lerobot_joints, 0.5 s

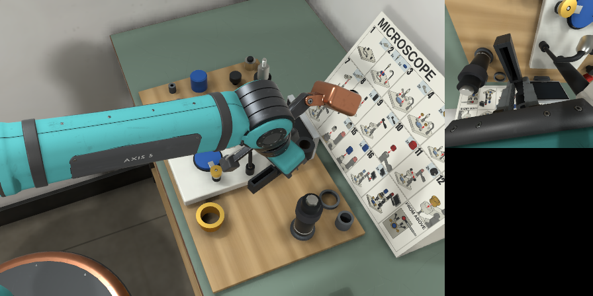R joints -13 -4 105 6 60 -20, 667 163 141, 29 17 -94, -51 86 -1, 17. Camera 488 -284 864, 8 57 -82, 99 -14 -1
{"j1.pos": -13.1, "j2.pos": -3.8, "j3.pos": 105.2, "j4.pos": 6.5, "j5.pos": 59.6, "j6.pos": -20.0, "grip.pos": 16}

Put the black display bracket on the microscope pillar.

{"j1.pos": -11.9, "j2.pos": -1.3, "j3.pos": 89.2, "j4.pos": 15.4, "j5.pos": 79.1, "j6.pos": -51.4, "grip.pos": 0}
